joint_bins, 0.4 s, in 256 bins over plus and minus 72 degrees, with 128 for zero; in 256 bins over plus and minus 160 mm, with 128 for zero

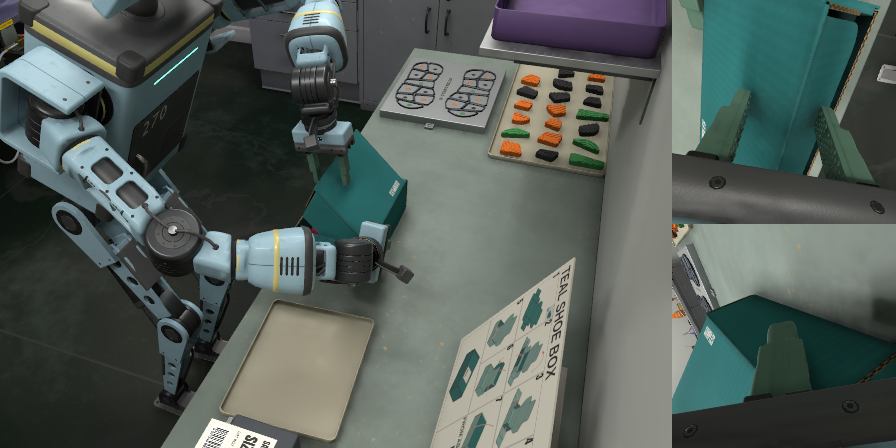R joints 87 23 -69 52 122 -61 9, 635 -72 860, 4 84 -54, -2 -54 -84, 0. L joints 136 3 -113 87 105 -69 -14, 507 -35 978, 15 -1 -99, -99 3 -15, 52. Torso joints 428. Base. Camera 904 -1005 1751, -28 70 -65, 94 35 -3

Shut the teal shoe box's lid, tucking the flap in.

128 128 128 129 128 128 129 0 125 127 125 131 120 134 134 214 128 128 128 128
